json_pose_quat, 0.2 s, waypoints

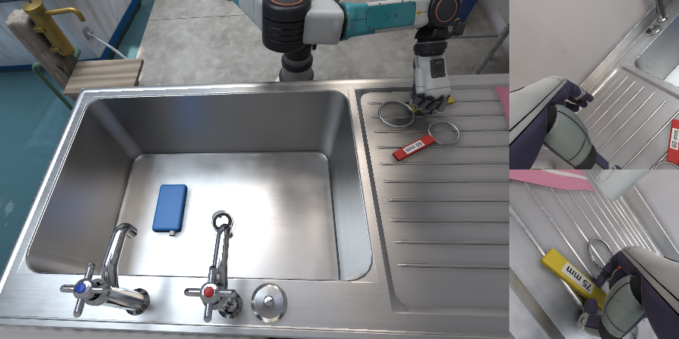R 435 281 275, 3 -12 -99, 97 26 0, 4, tips 17 30 104, 18 64 105, 7 33 70, -8 28 65, -17 31 56. L 586 316 521, 0 0 -100, -98 20 0, 93, tips 15 10 122, 21 -103 119, 4 -105 123, -13 -106 119, -28 -102 98. Camera 946 -63 886, -49 -9 -87, -4 100 -8
{"right": {"position": [0.435, 0.281, 0.275], "rotation": [0.049, 0.607, 0.793, -0.036], "gripper": 0.004, "thumb": [0.017, 0.030, 0.104], "index": [0.018, 0.064, 0.105], "middle": [0.007, 0.033, 0.070], "ring": [-0.008, 0.028, 0.065], "little": [-0.017, 0.031, 0.056]}, "left": {"position": [0.586, 0.316, 0.521], "rotation": [0.002, 0.633, -0.775, 0.000], "gripper": 0.093, "thumb": [0.015, 0.010, 0.122], "index": [0.021, -0.103, 0.119], "middle": [0.004, -0.105, 0.123], "ring": [-0.013, -0.106, 0.119], "little": [-0.028, -0.102, 0.098]}}

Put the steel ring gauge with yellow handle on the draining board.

{"right": {"position": [0.435, 0.281, 0.273], "rotation": [0.049, 0.606, 0.793, -0.035], "gripper": 0.003, "index": [0.018, 0.065, 0.105], "ring": [-0.008, 0.028, 0.064], "little": [-0.017, 0.031, 0.057]}, "left": {"position": [0.586, 0.316, 0.520]}}
